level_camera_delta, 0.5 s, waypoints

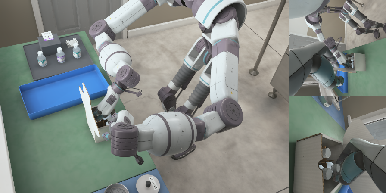R -173 1138 940, -55 81 20, -35 0 -94, 16, tips 21 32 153, 24 81 155, 9 56 78. L -84 933 702, -57 76 31, -41 7 -91, 20, tips 22 -30 153, 23 -86 155, 9 -54 93. Base. Camera 1234, 4 73 68, 100 -5 0

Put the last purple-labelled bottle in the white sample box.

R503463508500498500502t500498500i499505499m500498511 L500500500500500500499t500500501i500500500m500500501 B500500500
